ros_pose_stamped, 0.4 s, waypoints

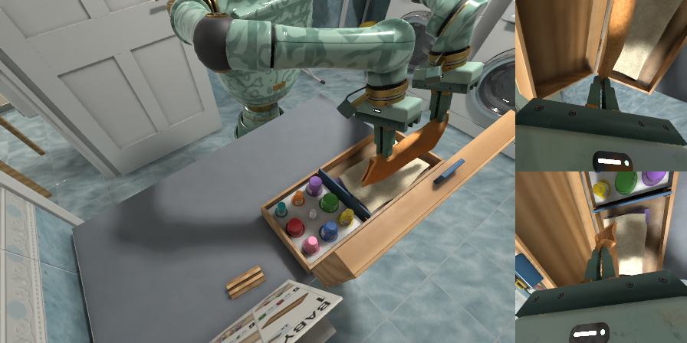R 644 -78 1006, 36 1 -93, -93 0 -36, 5. L 648 109 1003, 36 1 -93, -93 -1 -36, 5. Base. Camera 790 -471 1422, -52 27 -81, 56 83 -8
right_pose: {position: {x: 0.6437, y: -0.0782, z: 1.0063}, orientation: {x: -0.696, y: 0.695, z: -0.127, w: 0.131}}
right_gripper: {position: 0.0045}
left_pose: {position: {x: 0.6478, y: 0.1092, z: 1.0025}, orientation: {x: -0.699, y: 0.692, z: -0.124, w: 0.133}}
left_gripper: {position: 0.0045}
base: {forward: 0.0000, left: 0.0000, turn_left: 0.000}

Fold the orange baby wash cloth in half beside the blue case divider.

right_pose: {position: {x: 0.6767, y: -0.0770, z: 0.9937}, orientation: {x: -0.694, y: 0.693, z: -0.135, w: 0.138}}
right_gripper: {position: 0.0000}
left_pose: {position: {x: 0.6807, y: 0.1092, z: 0.9908}, orientation: {x: -0.698, y: 0.690, z: -0.133, w: 0.138}}
left_gripper: {position: 0.0023}
